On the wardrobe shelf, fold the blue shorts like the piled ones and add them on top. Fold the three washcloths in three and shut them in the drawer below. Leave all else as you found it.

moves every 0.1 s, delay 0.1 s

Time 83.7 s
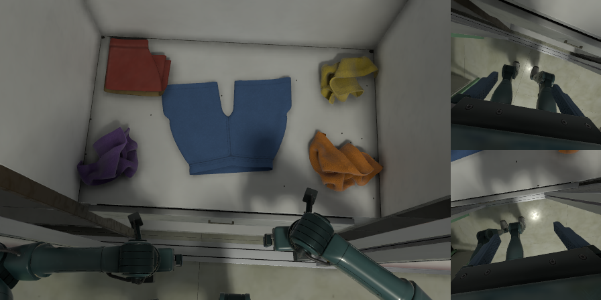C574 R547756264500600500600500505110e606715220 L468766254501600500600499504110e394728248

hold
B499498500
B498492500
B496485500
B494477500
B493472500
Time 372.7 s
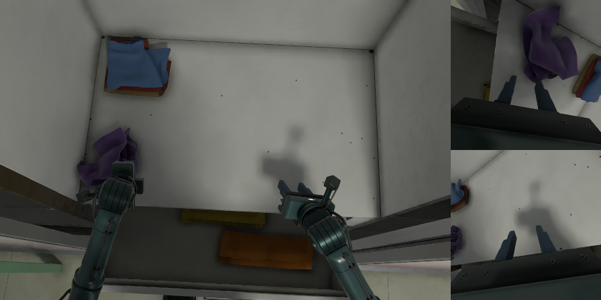C574 R547763300478575562595531496041e596753208 L447775306492592537499462593039e428755220

L500500500500500500500
hold
L500501500
L500504502498500500500
L499508503496499499500
L499510504496499498500e500498507
L499510504496499498500e500497507
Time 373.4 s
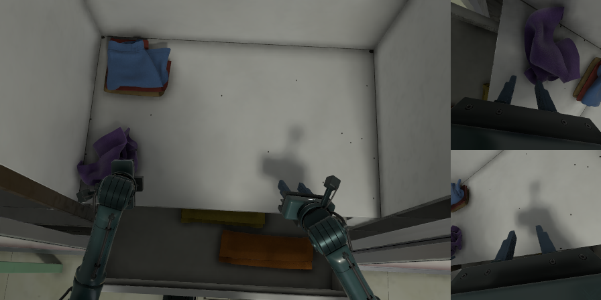C574 R547763300478575562595531496041e596753208 L447776307493594535497465594039e430755222

L500509504495499499500
L500509504495499499500
L500507504495499499500
L500504504495500499500
L500502504495500500500
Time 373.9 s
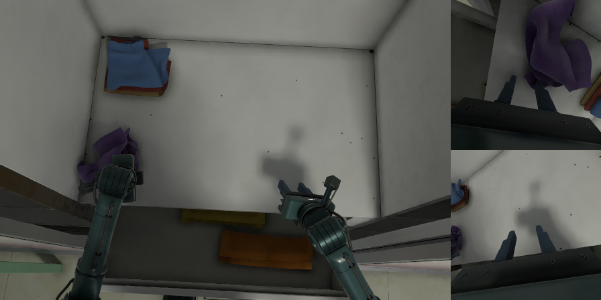C574 R547763300478575562595531496041e596753208 L447781309495596526495474596039e431754226

L500502505495500500500
L500503505494500500500
L499503505494500500500
L499503503496500500500
L500504501497500500500
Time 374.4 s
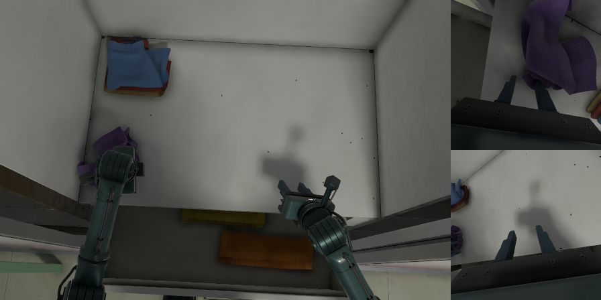C574 R547763300478575562595531496041e596753208 L447783311495599516495484599039e432752233

L500504500497500500500
L500504501497500499500
L500505501497500499500
L500505500497500500500
hold
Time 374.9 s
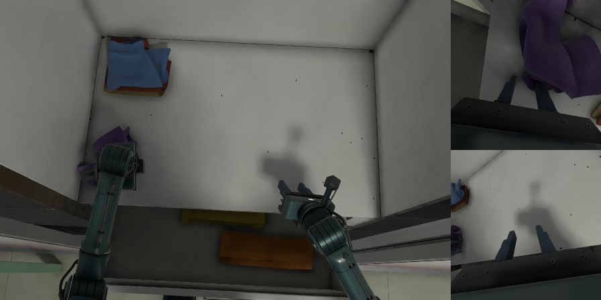C574 R547763300478575562595531496041e596753208 L447784312496599511495489599039e433751235

L500503500
L500503500499500500500
hold
hold
L500502501500500500494
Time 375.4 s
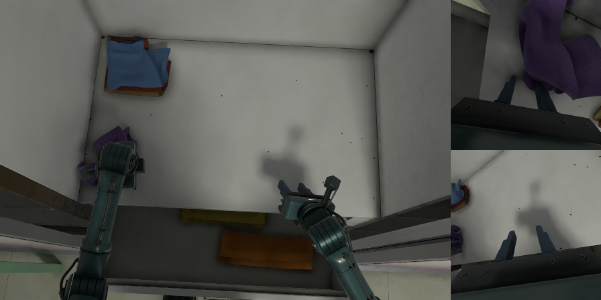C574 R547763300478575562595531496041e596753208 L447785312496599509495491599039e433751236

L500502502501500500490
L500503503
L500502502501500500495
L501502503
L500503502501500500495
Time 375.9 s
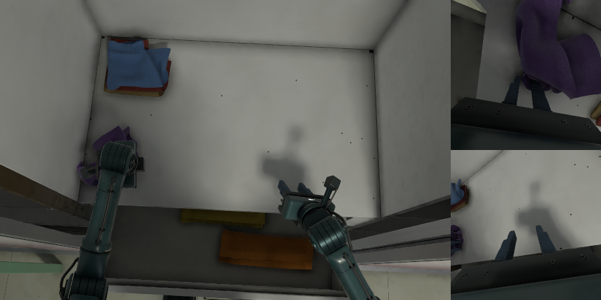C574 R547763300478575562595531496041e596753208 L447785313496599511495488599024e434751236

L500502503503500500500
L500502502503500500496
L500502502504500500500
L500502502504500500495
L500502502504500500500
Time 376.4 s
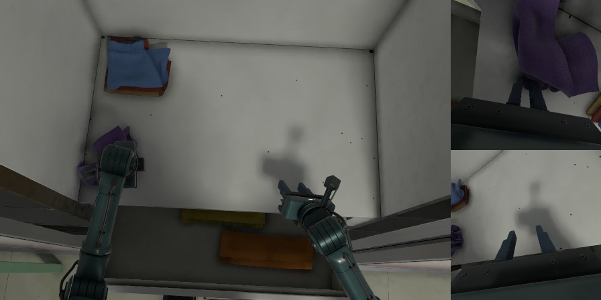C574 R547763300478575562595531496041e596753208 L447785314496598517495483598012e433751235

L500502502504500500497
L500502503504500500500
L500502503504500500500
hold
hold
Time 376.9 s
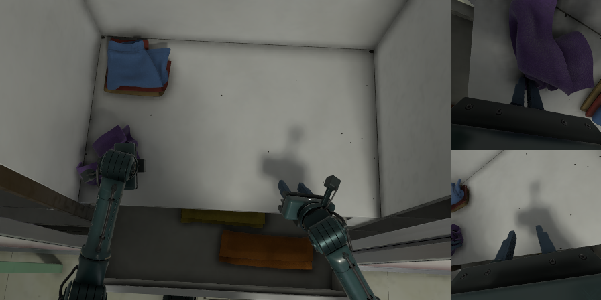C574 R547763300478575562595531496041e596753208 L447785316495597524495476597008e433752232

L500502500
hold
hold
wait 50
R498498503497502505500 L500499500502500500500
R497497505493504509500 L500496500504501499500
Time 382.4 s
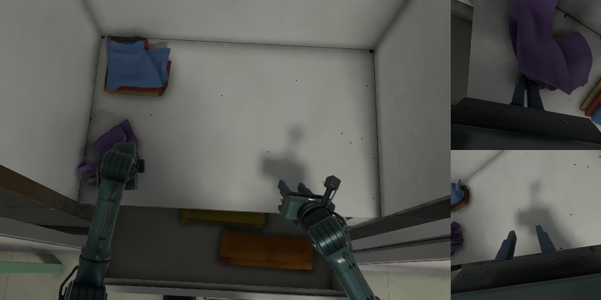C574 R547763300478575562595531496041e596753208 L447785316495597524495475597008e433752232

R496496507491505511500 L500493501505501499500
R496496506491505511500e493500515 L501490501505501499495
R496496506492505510500e494500514 L501489501505501499500
R497496507492506510500 L501489501505501499500
R496497506491505511500 L501488501505501499500
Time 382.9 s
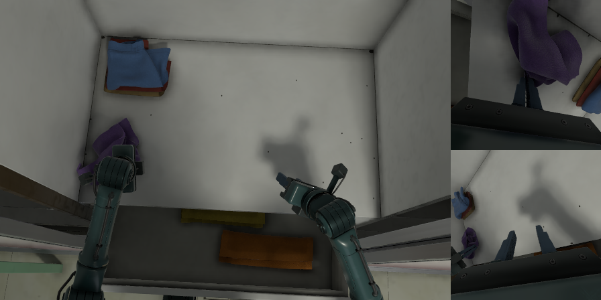C574 R545760303468579553586547482041e592754214 L447780316497594533496467594004e432753229

R496496506492505511500 L502487501505501499500
R496496506492505510500 L502486502505501498500e495499498
R497496506491505510500 L503485503506501498500
R496496506491505510500 L504484504506502498500
R496497506492505510500 L505482504507502499500
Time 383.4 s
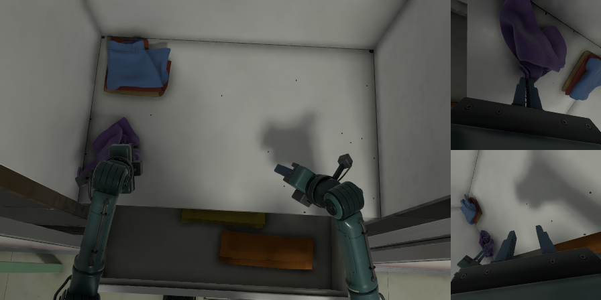C574 R543758307457580543574558466041e587754221 L448773317501591542497458591004e430753227

R496497506492505511500 L506480505507502499500
R497497506492505511500 L507479505507502498500
R497496506492506510500 L508478507506502498500
R496497506491506510500 L508478507506502498500
R496497506491505510500 L509478507507502498500
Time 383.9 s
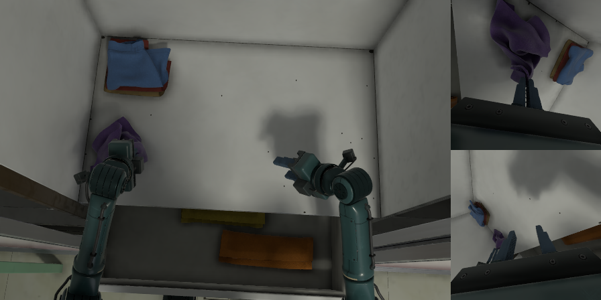C574 R541756310446576536558564450041e583753225 L452762320505585552499448585004e430753228

R496497506492505510500 L509477507507502498500
R496496505492505510500 L509477507507502499500
R496496505492505511500 L509477507506502499500e500497508
R497497505492505511500 L509478507506502498500e500496509
R496497506492505510500 L509477507506502498500
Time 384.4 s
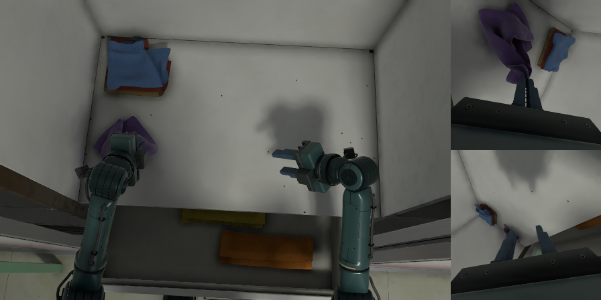C574 R539755313434570529540565436041e578753230 L456750323509579561500438579004e432752232

R496497506492505510500 L511477508506502498500
R496497505491505510500 L512476509506503498500
R496498504491505511500 L512476509506503498500
R497497505492505510500 L512475509506502498500
R496497506492505510500 L513475510506502498500
